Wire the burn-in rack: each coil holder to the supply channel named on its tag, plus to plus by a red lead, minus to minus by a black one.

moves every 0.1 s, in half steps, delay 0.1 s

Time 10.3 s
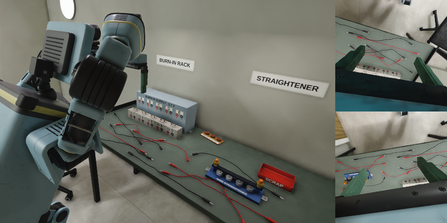C524 R467555417501600499418501557110e463530346 L412564473499600500418499557110e348541502

hold
R500496500 L500496500
R499488498e517498502 L499488498e513506507
R499476498e524490502 L499476498e521502511
R502466499e521478501 L500466500e512482506
R499456498502500499500e515470503 L499456498502500499500e502464496
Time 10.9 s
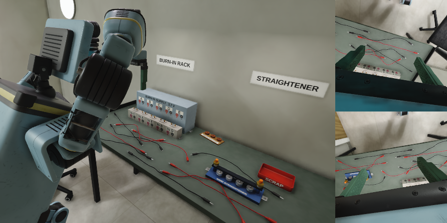C524 R467551417501600499418501557110e465529347 L411560472499600500418499557110e351541503

R498448497e509466506 L499446498e499454488
R499448498e504462505 L499446498e497454487
R500456500e502462503 L499456498e498458491
R500462500e503464498 L500464500e496462495
R499460498e503462498 L500460500e495458494
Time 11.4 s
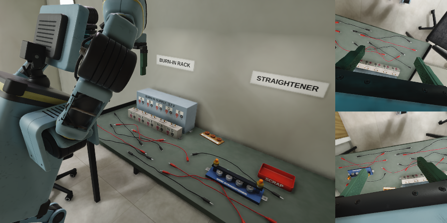C524 R467537417501600500418501557110e468519348 L411546472500600501418499557110e351530501

R499458498e500458497 L499458498502500499500e494456492
R499456498502500499500e498456497 L499456498e496456491
R499456498e498456497 L500456500e496456491
R499458498e498456497 L500456500e496458491
R499458498e496454495 L499458498e496458491
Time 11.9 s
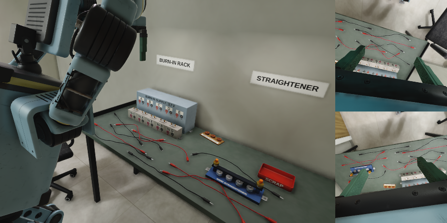C524 R466525416502600501418501557110e468508347 L411534472500600502418499557110e349518498

R499458498e495452494 L499460498e494458489
R500460500e494452495 L499460498e493458488
R500460500e494452495 L500460500e492458486
R500460500e491452494 L500460500e492458483
R501462502e489452496 L501462502e491460479
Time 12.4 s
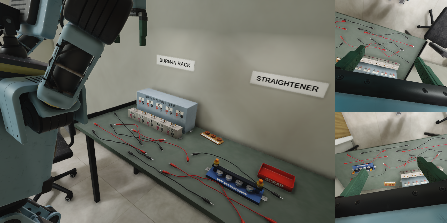C524 R466513416502600501418501557110e466494346 L410522471500600502418499557110e348506495

R504472505e492456499 L502472503e491466479
R505482506498500501500e493460500 L505484506498500501500e490472480
R506496508497500502500 L506496508
R506504508 L505506506498500501500
R504506505 L504508505
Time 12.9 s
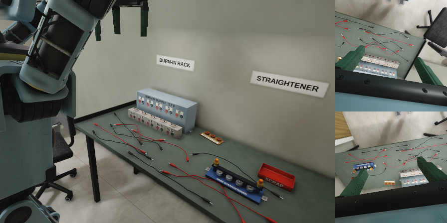C524 R467509417500600499418501557110e464483346 L411518472499600500418499557110e345497490

hold
hold
hold
B503500499
B513500498
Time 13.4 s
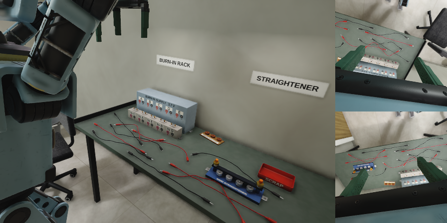C524 R467509417501600499418501557110e464484347 L411518472499600500418499557110e346498491

B527500495
B541500493
R508502511 B551500491
B558500490
B559500489
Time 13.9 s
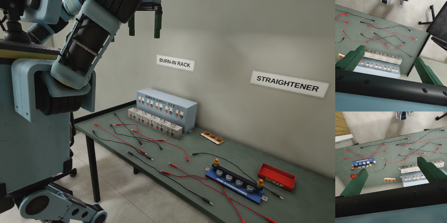C524 R479509431501600499419501559110e473484358 L425518488499600500419499559110e358498505

B557499489
B552499490
B543500492
B532500494
B518500497
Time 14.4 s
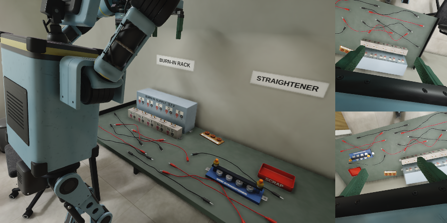C524 R498509451500600499422501562110e489484378 L446518509499600500421499562110e379498529

hold
hold
hold
hold
hold
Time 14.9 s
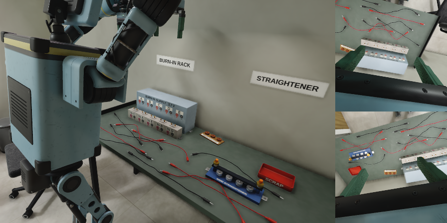C524 R498508451501600500422501562110e491484381 L446517509500600501422499562110e382498532

hold
hold
hold
hold
hold
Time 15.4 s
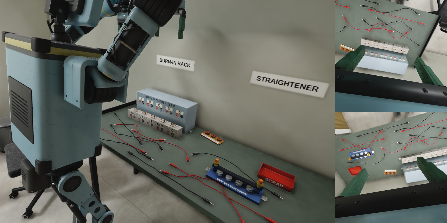C524 R499508451501600499422501562110e491484381 L447517510499600500422499562110e382498532

hold
R503500498
R507498490502502499500
R513500480503504498500
R519502475506506498500
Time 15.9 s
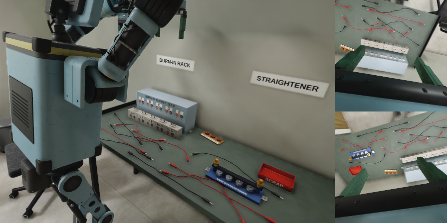C524 R500508450501600500422501563110e491484380 L447518510499600500422499562110e383498533

R527504469506508498500e501514464
R531504461506510498500e497516460
R533506455509510498500e502522453
R536512452509510498500e507530450
R538516448510510497500e506536445
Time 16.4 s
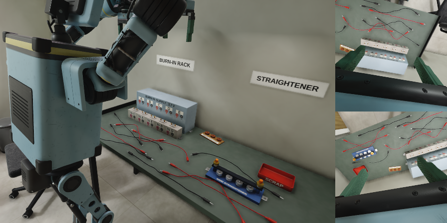C524 R508510440503600507428497569110e492489370 L447517510499600500422499562110e383498533

R540526447510510500500e509546446
R540530447510510500500e510552447
R540534450512508499500e513560447
R538542454513506500500e515566451
R535550461512506503500e517572457
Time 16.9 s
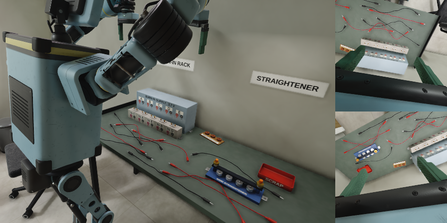C524 R519518426505598518434490574110e495503355 L447518510499600500422499562110e383498533

R535558471512504503500e522578466
R531564484511500502500e527584477
R526568498511498502500e530586487
R523570513511496504500e534584502
R519576531509494506500e538588514
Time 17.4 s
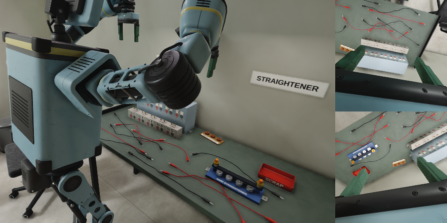C524 R528535421502596530435479573110e502525347 L447517510499600500422499562110e382498532

R515578549506494505500e543586530
R507576562504494505500e544580544
R500576573501494504500e544572557
R492574582496496505500e543562570
R487560585495498504500e537548572
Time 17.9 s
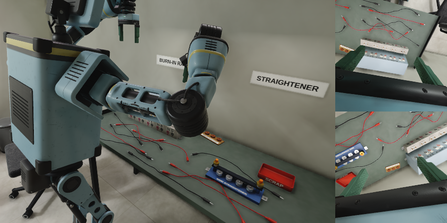C524 R530557437495594534432472568110e514549357 L447518511499600500422499562110e383499533

R480568586492498506500e534544577
R476564584491498504500e528536577
R474560578488500501500e523526576
R470560573486502501500e517522575
R468554567486502498500e513516573
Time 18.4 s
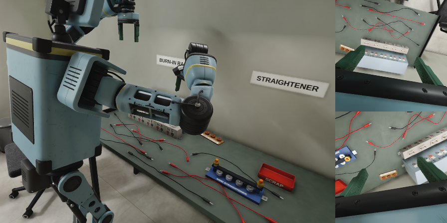C524 R523574460492597524432477570110e522560378 L447518510499600500422499562110e383498533

R468548560486502495500e509510568
R467548555485502494500e508510567
R468540550487502493500e506504561
R468536544490502493500e502502556
R472528536491500492500e499500548
